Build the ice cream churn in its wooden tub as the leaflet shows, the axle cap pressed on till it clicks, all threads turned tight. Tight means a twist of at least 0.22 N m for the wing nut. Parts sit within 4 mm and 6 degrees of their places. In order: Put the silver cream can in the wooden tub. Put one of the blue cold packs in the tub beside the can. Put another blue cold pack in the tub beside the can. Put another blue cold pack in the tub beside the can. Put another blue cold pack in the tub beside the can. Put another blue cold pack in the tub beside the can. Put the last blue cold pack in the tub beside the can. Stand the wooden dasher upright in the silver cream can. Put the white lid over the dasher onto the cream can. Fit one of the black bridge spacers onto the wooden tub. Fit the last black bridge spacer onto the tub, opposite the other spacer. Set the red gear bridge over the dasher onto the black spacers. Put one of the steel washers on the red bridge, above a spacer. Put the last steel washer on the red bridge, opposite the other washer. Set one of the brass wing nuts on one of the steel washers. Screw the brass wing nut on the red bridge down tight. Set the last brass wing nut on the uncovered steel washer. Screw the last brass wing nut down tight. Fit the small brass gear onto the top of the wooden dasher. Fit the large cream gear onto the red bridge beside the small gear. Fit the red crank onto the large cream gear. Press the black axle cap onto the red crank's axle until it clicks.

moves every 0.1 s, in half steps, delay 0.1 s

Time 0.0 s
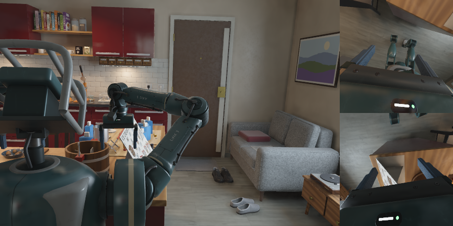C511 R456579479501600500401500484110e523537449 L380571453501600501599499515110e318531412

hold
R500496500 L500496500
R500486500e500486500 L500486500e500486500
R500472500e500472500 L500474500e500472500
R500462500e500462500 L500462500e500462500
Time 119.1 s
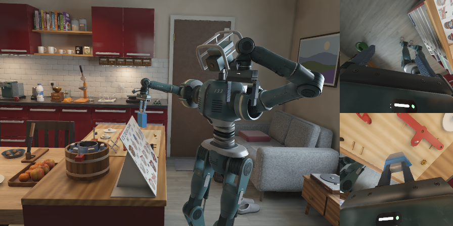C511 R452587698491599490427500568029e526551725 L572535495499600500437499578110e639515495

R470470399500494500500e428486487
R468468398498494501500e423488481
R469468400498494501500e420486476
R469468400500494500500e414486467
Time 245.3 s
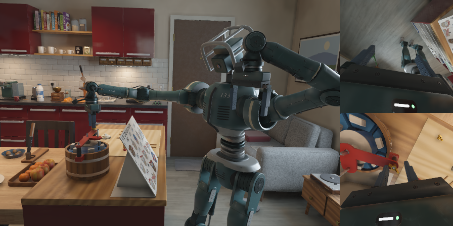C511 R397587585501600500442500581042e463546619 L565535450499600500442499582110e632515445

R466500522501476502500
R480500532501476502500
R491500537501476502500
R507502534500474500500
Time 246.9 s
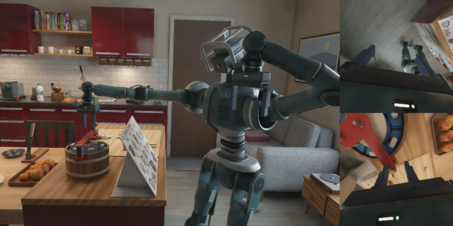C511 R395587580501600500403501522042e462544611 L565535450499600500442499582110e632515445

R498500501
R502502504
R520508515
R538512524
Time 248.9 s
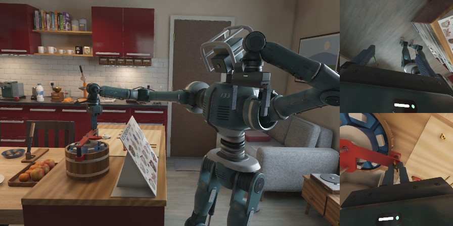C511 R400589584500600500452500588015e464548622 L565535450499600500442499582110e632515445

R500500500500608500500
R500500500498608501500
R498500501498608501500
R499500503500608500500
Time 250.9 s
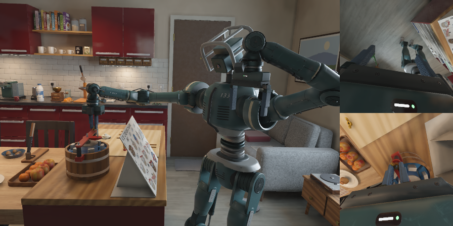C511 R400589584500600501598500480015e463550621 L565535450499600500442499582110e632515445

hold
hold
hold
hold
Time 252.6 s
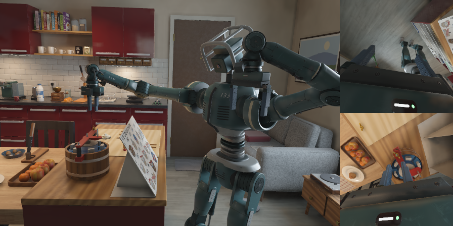C511 R400564584500600501597500478025e463537614 L565535450499600500442499582110e632515445

B496501500
B487502500
B479504500
B479504500
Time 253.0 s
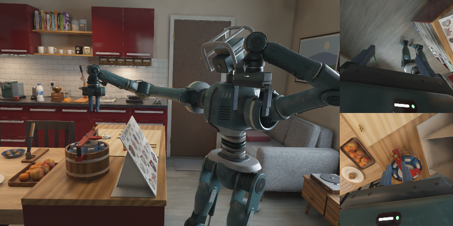C511 R403565585501600501597499478025e465537615 L568535451499600500442499582110e634515446

B489502501
B497499508
B500497521
B498496535
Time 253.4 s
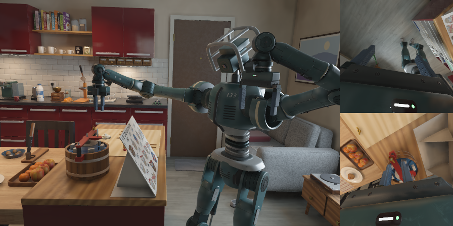C511 R406565583501600501598499480025e468537615 L575535453499600500440499580110e643515451

B495495547
R504496500 B494493557
B493492565
B493492570
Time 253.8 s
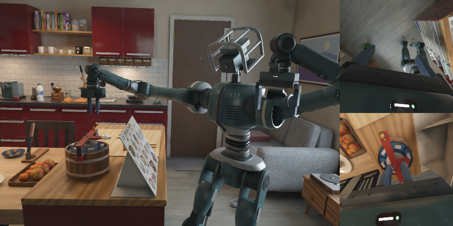C511 R407564560500600501600500494025e464537603 L593535456499600500429499571110e656515460

B493492573
B493491573
B492491570
B493492565
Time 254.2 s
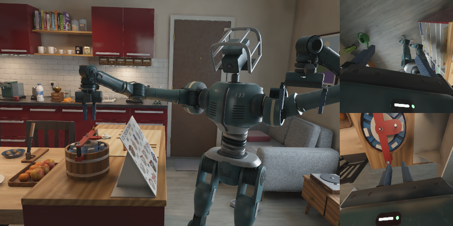C511 R414564525500600501599500516025e460537579 L618535464499600500416499553110e679515482

B494494557
B496495547
B497496534
B498497521
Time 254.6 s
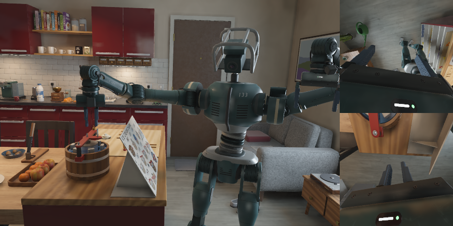C511 R424564501500600501595500532025e460537561 L635535473499600499408499539110e693515503

hold
hold
hold
B500498500
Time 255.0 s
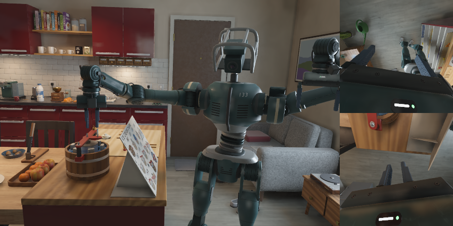C511 R425564498500600501594500534025e461537557 L637535475499600499407499537110e695515508

B500497501
B500496501
B500496500
B500496500
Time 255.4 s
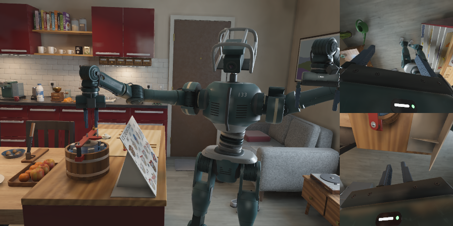C511 R424564498500600501594500534025e460537557 L635535476499600500407499537110e694515508

B499495500
B499495500
B500495500
B500495500
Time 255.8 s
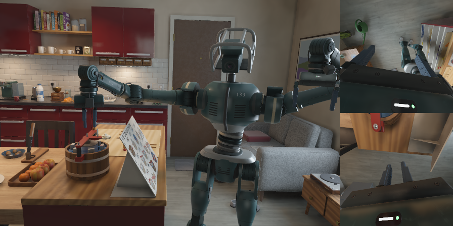C511 R422564499500600501594500534025e458537558 L634535477499600499407499537110e692515509

B500495500
B500495500
B500496500
B500496500
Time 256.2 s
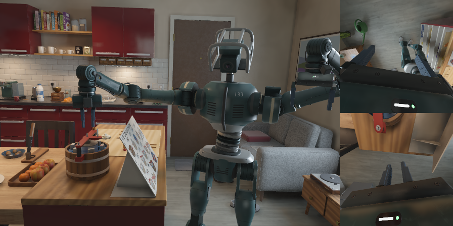C511 R420564500500600501594500534025e455537559 L631535478499600499407499537110e690515510

B500497500
B500497500
hold
hold
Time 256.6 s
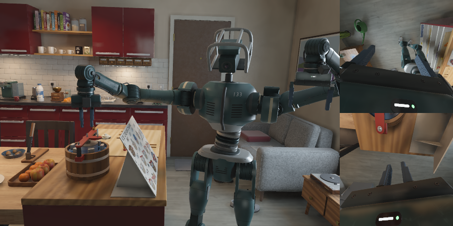C511 R419564500500600501594500534025e454537559 L630535478499600500407499537110e689515511

B500499500
hold
hold
hold
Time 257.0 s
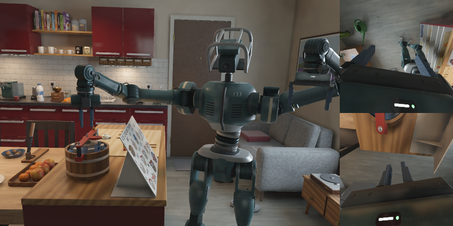C511 R418564500500600501594500534025e454537560 L630535478499600500407499537110e688515511

hold
R493492519501496502500
R482488542502492504530
R469498570503488505500e472504564
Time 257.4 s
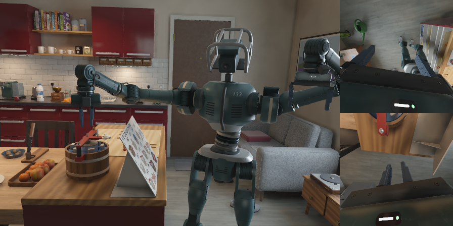C511 R417563504499600501593501537025e452538563 L630535478499600500407499537110e688515511

R461516587503484507500e468510588
R457526597503484507500
R458528599505482506500
R458528599505482506500
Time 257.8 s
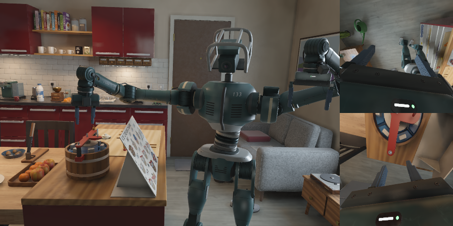C511 R409567522493600503588504547055e447540578 L630535478499600500407499537110e688515511

R456528600506482508500
R455526598506482508500
R455526598505482506500
R458528599507484506500
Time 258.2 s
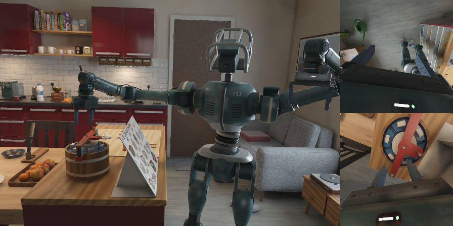C511 R399573546486599506579507560055e446543602 L630535478499600500407499537110e689515511

R458528599508484507500
R456528600508482507500
R458528599508482507500
R458528599508484507500
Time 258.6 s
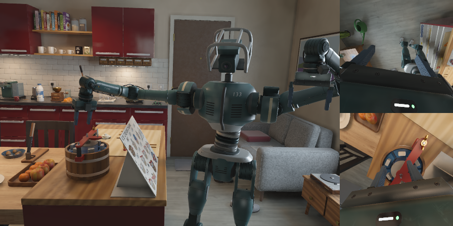C511 R391579565481598509572508569055e448544613 L630535478499600500407499537110e689515511

R457530597508484507500
R457532597508484507500
R459536596508484507500
R458538595508484507500
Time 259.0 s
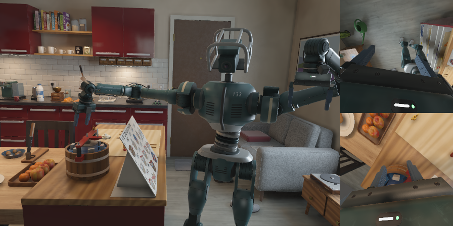C511 R380587589474596512561507579055e454542628 L630535478499600500407499537110e689515511

R459542592507484506500
R461546591507484506500
R462550588508484507500e509502520
R465558585510486507500e505506511
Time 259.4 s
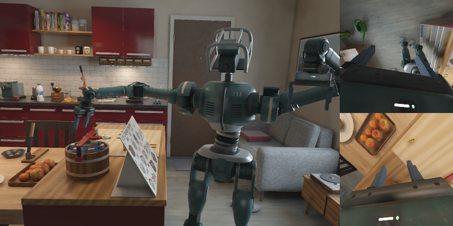C511 R373596607469594513551505586055e456541633 L630535478499600500407499537110e689515511

R467566580509486505500e501508502
R470574572506488504500
R475580560506490504500
R482580542506492504500
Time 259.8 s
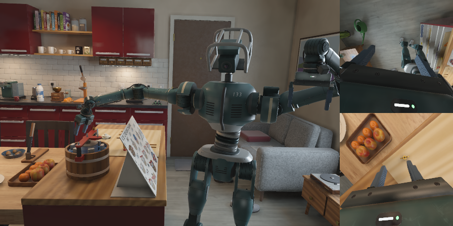C511 R366611624465592515543501590055e456543633 L630535478499600500407499537110e689515511

R488572526
R494552511501498502500
R497532504
R500516500
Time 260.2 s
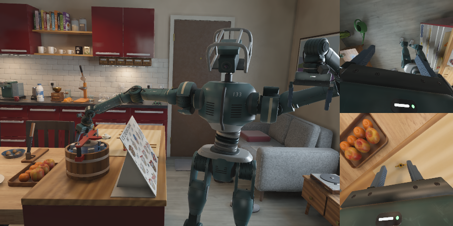C511 R363625629463591516540500592055e453546626 L630535478499600500407499537110e688515511

hold
hold
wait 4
R502486504498500496500
R505476506498502490500
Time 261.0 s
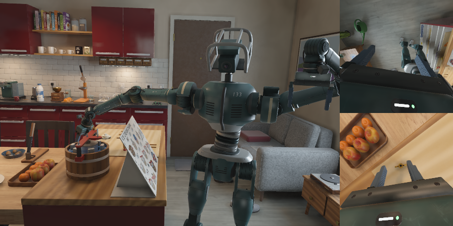C511 R363626629463591516540500592055e452546626 L630535478499600500407499537110e688515511

R509490514494502483500
R508510512493500481500
R503516505494500487500
R501514502
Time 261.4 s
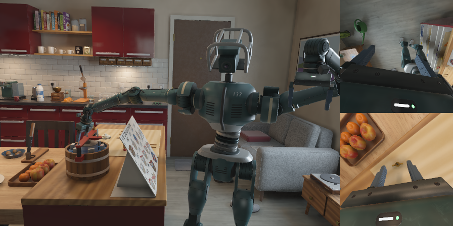C511 R365625631474596512540500592055e450549619 L630535478499600499407499537110e688515511

hold
hold
R498500501
hold
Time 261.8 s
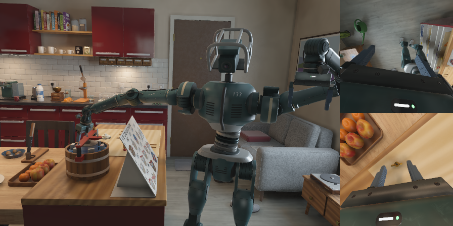C511 R365626631475596511541500591055e450549618 L630535478499600499407499537110e688515511

hold
hold
hold
R499518498
R501536497
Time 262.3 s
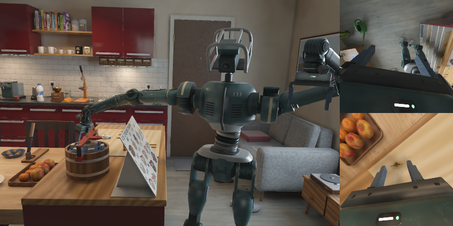C511 R365626631475596511541500591055e450550618 L630535478499600500407499537110e688515511

R499538498
R500530500
R500516500
R500504500
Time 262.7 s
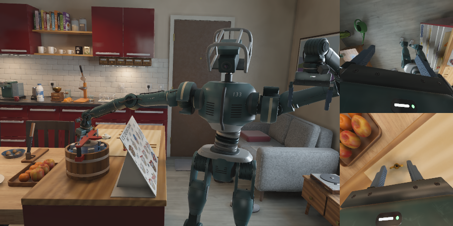C511 R365634631475596511541500591055e449557612 L630535478499600500407499537110e688515511

hold
hold
hold
R500500500502500499468
hold
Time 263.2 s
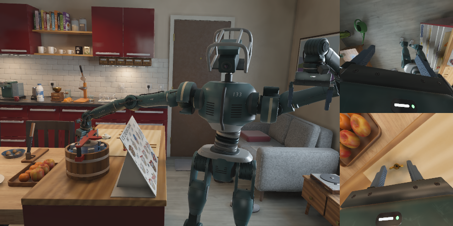C511 R365634631475596511541500591055e449557612 L630535478499600500407499537110e688515511

hold
hold
hold
hold
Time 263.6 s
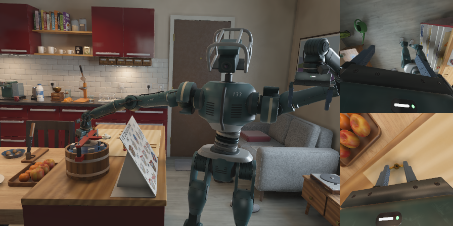C511 R365634631475596512541499591036e449557611 L630535478499600500407499537110e688515511

hold
hold
R500476500
R501450497500498500500
R507438490499492498500
